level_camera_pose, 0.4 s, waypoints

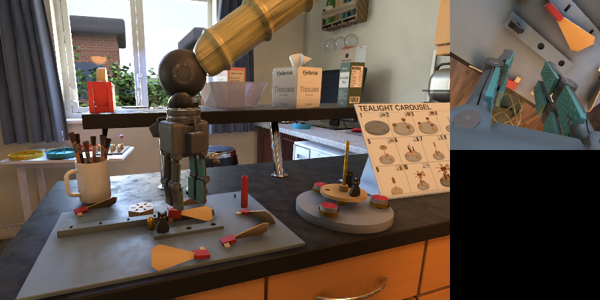R -78 204 531, 0 100 1, 77 0 64, 40. Base. Camera 311, 0 21 98, 100 0 0
R481551383500600501577500564040 B500500500

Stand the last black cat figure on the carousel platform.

R468552383499600501595501531040
